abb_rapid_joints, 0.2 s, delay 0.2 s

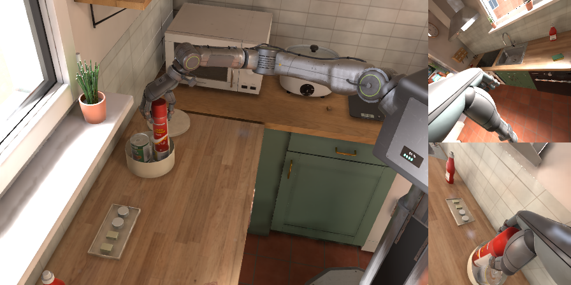R joints 19 75 80 67 -69 11, 612 -738 285, 0 2 -100, 97 -26 -1, 48, tips 18 21 148, 25 86 150, 4 88 150, -14 78 145, -33 102 130. L joints 23 135 124 119 -55 37, 443 404 599, 0 0 -100, -100 0 0, 114, tips 18 13 147, 25 -124 148, 5 -124 149, -15 -125 145, -33 -123 122. Torso joints 904. Camera 1155 352 1203, -45 -62 -65, -83 56 4
T_ROB_R: MoveAbsJ [18.9,75.4,80.0,67.3,-69.0,11.2], vmax, fine, tool0;
T_ROB_R: g_MoveTo 47.7;
T_ROB_R: Set_thumb [18.2,21.4,148.0];
T_ROB_R: Set_index [25.3,86.2,149.5];
T_ROB_R: Set_middle [4.3,87.7,150.0];
T_ROB_R: Set_ring [-14.5,78.4,145.1];
T_ROB_R: Set_little [-32.8,102.3,130.3];
T_ROB_L: MoveAbsJ [22.8,135.3,123.9,118.9,-54.7,37.2], vmax, fine, tool0;
T_ROB_L: g_MoveTo 114.2;
T_ROB_L: Set_thumb [17.9,12.6,147.0];
T_ROB_L: Set_index [25.1,-124.1,148.4];
T_ROB_L: Set_middle [4.8,-124.5,149.1];
T_ROB_L: Set_ring [-14.9,-125.1,144.7];
T_ROB_L: Set_little [-33.4,-122.9,122.4];
Set_torso [904.1];

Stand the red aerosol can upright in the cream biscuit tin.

T_ROB_R: MoveAbsJ [23.9,72.8,72.0,65.4,-69.8,4.4], vmax, fine, tool0;
T_ROB_R: g_MoveTo 33.3;
T_ROB_R: Set_thumb [20.7,63.5,134.9];
T_ROB_R: Set_index [24.0,60.1,142.2];
T_ROB_R: Set_middle [5.2,69.7,144.0];
T_ROB_R: Set_ring [-14.5,78.2,145.1];
T_ROB_L: MoveAbsJ [23.2,134.9,124.0,118.7,-55.2,37.4], vmax, fine, tool0;
